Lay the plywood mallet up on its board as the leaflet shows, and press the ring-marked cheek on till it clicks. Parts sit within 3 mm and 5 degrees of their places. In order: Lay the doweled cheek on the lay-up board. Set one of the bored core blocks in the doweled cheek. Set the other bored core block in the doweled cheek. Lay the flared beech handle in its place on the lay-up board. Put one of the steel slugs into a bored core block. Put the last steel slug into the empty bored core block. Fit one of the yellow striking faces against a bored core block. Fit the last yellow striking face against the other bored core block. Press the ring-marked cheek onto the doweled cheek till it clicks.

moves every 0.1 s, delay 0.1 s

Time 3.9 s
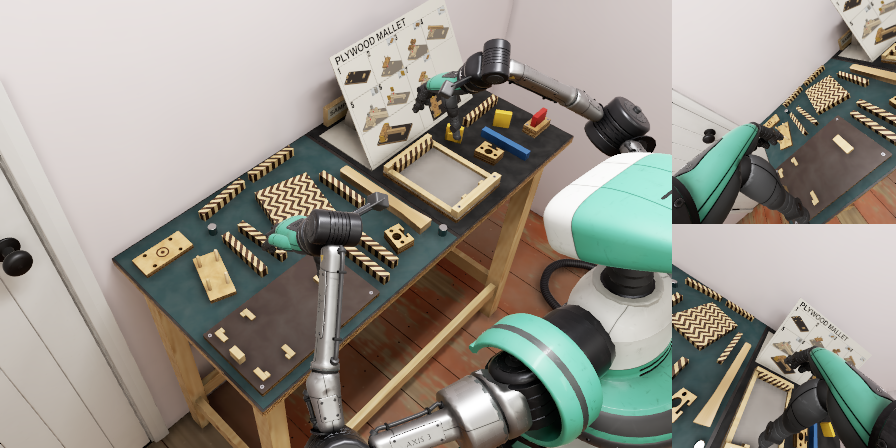C548 R552714512500600500439500579096t515488623i521606624m504606625r487607622l472604602e642709499 L485717422499600500560501420096t515512623i521394624m504394625r488393622l472396602e498720335

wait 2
Li501500500r500511501l500502501
Li502500500m501500500r500542494l502524507
Li502500500m502500500r502563467l506554496
Lr503549448l507560467
Ll504536455
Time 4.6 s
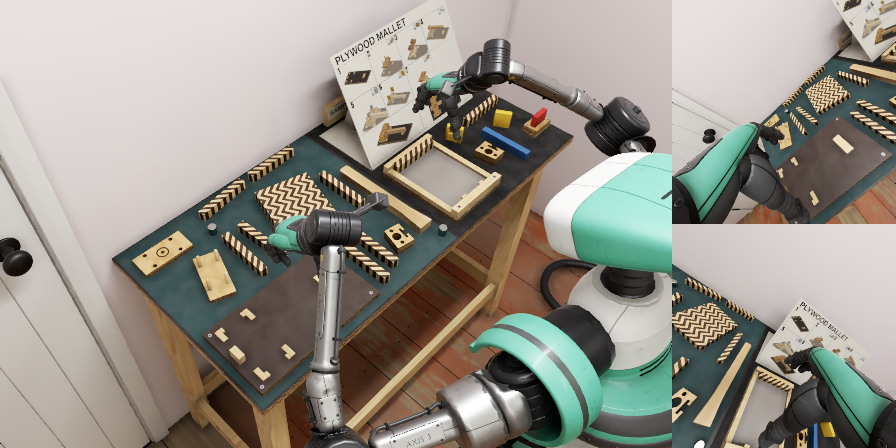C548 R552714512500600500439500579096t515488623i521606624m504606625r487607622l472604602e642709499 L485717422499600500560501420096t515512623i523394624m505394625r489452600l476440604e498720335

Ll501509467
Ll500499486
Li500502501r500499495l501499494
L497500501500498500500t500494501i500509501m500506500
L493500504500495500500t500489501i500514501m500512500
